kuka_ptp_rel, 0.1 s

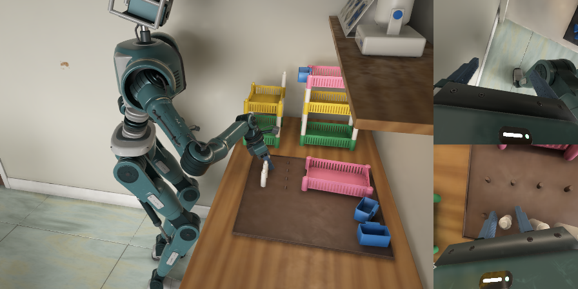R joints 45 51 -65 114 -143 75 57, 480 -210 831, 47 2 -88, 5 -100 1, 40. L joints -40 1 22 97 -143 47 -47, 167 331 560, 35 -11 -93, -17 -98 6, 110. Torso joints 390. Base. Camera 223 -1310 1554, 4 87 -50, 100 -6 -2

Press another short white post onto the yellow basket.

R: PTP_REL {A1 -0.02, A2 0.01, A3 0.07, A4 -0.07, A5 0.25, A6 -0.13, A7 -0.06}
R: GRIP(0.0)
